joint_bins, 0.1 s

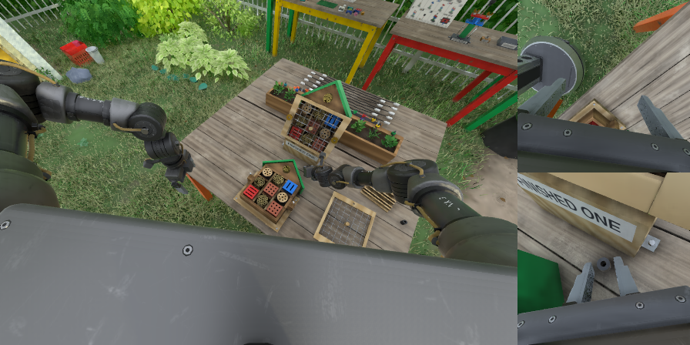R joints 56 21 -122 60 1 -27 -71, 620 -206 30, 63 14 -76, 22 -98 0, 31. L joints 89 48 -123 121 -60 -17 72, 391 325 231, 0 0 -100, 100 7 0, 110. Torso joints 909. Base. Camera 115 8 847, 48 6 -88, 12 -99 0

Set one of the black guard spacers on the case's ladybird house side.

127 127 128 126 128 129 128 73 128 128 128 128 128 128 128 255 128 128 128 128
